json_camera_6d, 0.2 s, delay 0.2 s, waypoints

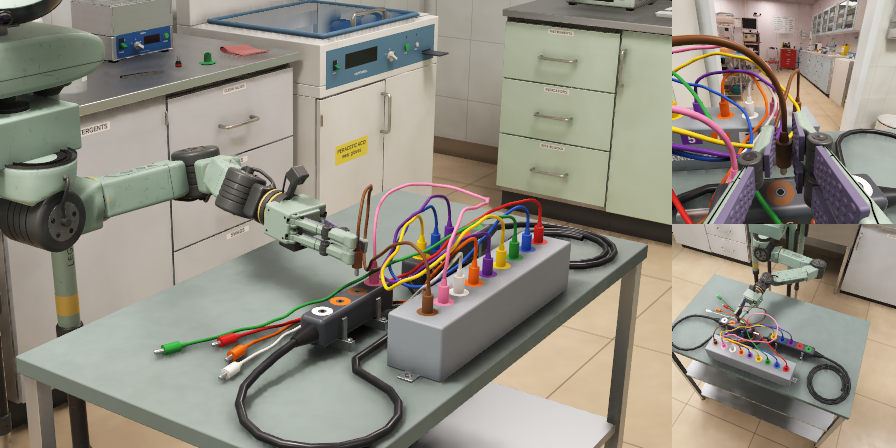R 23 32 1677, 73 34 -60, -68 21 -71, 14. Base. Camera 1576, 1 -94 -33
{"arm": {"position": [0.023, 0.032, 1.677], "rotation": [0.114, -0.919, -0.377, -0.677, 0.206, -0.707], "gripper": 0.014}, "base": [0.000, 0.000, 0.000]}

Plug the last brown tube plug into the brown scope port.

{"arm": {"position": [0.023, 0.040, 1.680], "rotation": [0.105, -0.916, -0.388, -0.693, 0.212, -0.689], "gripper": 0.000}, "base": [0.000, 0.000, 0.000]}
